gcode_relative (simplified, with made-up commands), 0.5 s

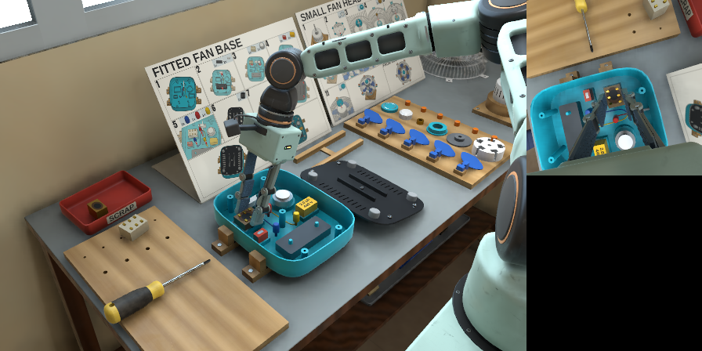R 527 -52 835, 2 33 -94, 100 -5 1, 33. Base. Camera -25 461 1469, 57 -57 -59, -71 -70 -1

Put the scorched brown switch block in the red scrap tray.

G91 G1 X4.0 Y5.2 Z47.0 A0.1 B-0.1 C-2.0 S24.0
